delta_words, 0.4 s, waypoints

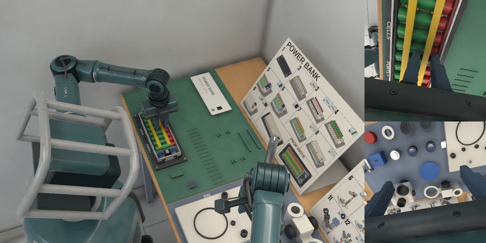R 154 855 415, 0 100 0, -36 0 93, 110. L -82 1085 918, 0 100 0, 94 0 35, 18. Base. Camera 1125, -1 76 65, 100 1 0

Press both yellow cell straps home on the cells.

L up 6 tipaway 0 close 1 B500500500
